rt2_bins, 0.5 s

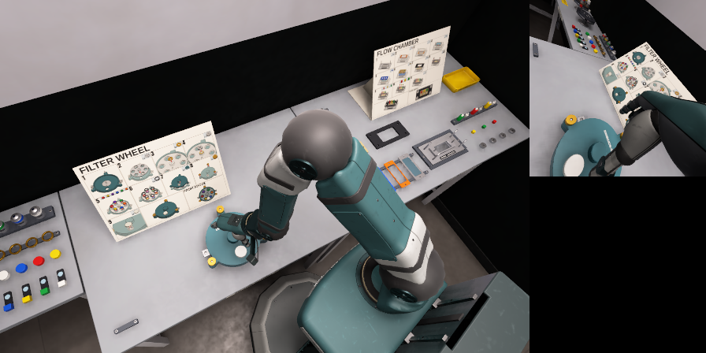R 418 156 1016, 0 0 -100, 93 36 0, 72, tips 15 -12 123, 15 105 124, 6 44 75. Base. Camera 178 338 1943, 31 -37 -88, -65 -75 9

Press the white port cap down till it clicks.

0 125 144 132 128 128 138 65 128 128 128 128 128 128 128 128 128 128 128 128
